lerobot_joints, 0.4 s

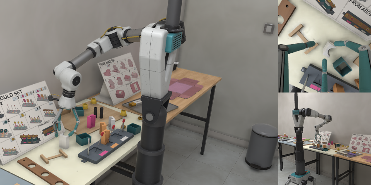R joints 76 27 -108 94 -113 63 -8, 472 -22 892, 13 5 -99, -12 -99 -7, 62, tips 0 -37 199, 32 19 199, -33 19 199. Torso joints 541. Base. Camera -386 1265 1705, 32 -88 -35, -92 -38 9
{"j1.pos": 75.8, "j2.pos": 27.0, "j3.pos": -107.7, "j4.pos": 93.7, "j5.pos": -112.6, "j6.pos": 62.5, "j7.pos": -7.8, "grip.pos": 36, "thumb_x.pos": 0.0, "thumb_y.pos": -37.5, "thumb_z.pos": 199.0, "index_x.pos": 32.2, "index_y.pos": 18.9, "index_z.pos": 199.0, "middle_x.pos": -32.9, "middle_y.pos": 18.9, "middle_z.pos": 199.4, "t1.pos": 541.2, "forward.pos": 0.0, "left.pos": 0.0, "turn_left.pos": 0.0}

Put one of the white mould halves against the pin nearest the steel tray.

{"j1.pos": 72.9, "j2.pos": 25.9, "j3.pos": -108.4, "j4.pos": 90.4, "j5.pos": -114.5, "j6.pos": 60.2, "j7.pos": -8.0, "grip.pos": 36, "thumb_x.pos": 0.0, "thumb_y.pos": -37.4, "thumb_z.pos": 199.0, "index_x.pos": 32.3, "index_y.pos": 19.2, "index_z.pos": 199.0, "middle_x.pos": -32.6, "middle_y.pos": 18.5, "middle_z.pos": 199.3, "t1.pos": 541.2, "forward.pos": 0.1, "left.pos": 0.0, "turn_left.pos": 0.0}
